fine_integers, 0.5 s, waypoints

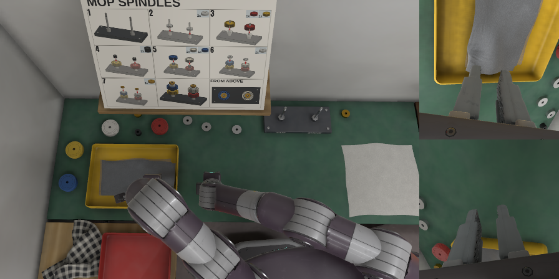R 367 242 110, 34 -3 -94, -94 7 -34, 22. L 373 414 110, 34 -4 -94, 94 -8 34, 22. Base. Camera 113 263 1287, 32 -2 -95, -7 -100 -1
36674,24220,11029,-19580,21174,-3709,2198,37342,41350,11000,21062,19388,3317,2205,0,0,0

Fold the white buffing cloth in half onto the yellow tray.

36674,24242,10996,-19592,21177,-3723,2198,37361,41357,11001,21058,19384,3304,2205,-92,-4697,-5
